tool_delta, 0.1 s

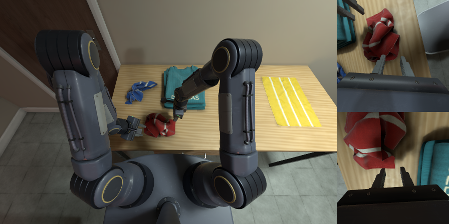R 41 734 388, -13 99 -2, 1 2 100, 38. L -145 703 284, 39 89 24, -33 38 -87, 38. Base. Head 0 60. Camera 1591, 0 87 49, 100 0 0

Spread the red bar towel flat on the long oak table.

R501500506500498500498 L493498498509504512497 B500500500 E500500
